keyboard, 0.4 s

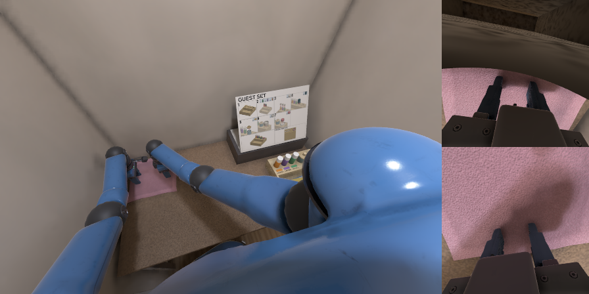R -306 772 444, 0 100 0, -27 0 96, 43. L -465 773 404, 0 100 0, -27 0 96, 42. Base. Camera 789, 0 78 63, 100 0 0

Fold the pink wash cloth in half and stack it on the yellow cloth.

R> f5 L> f3
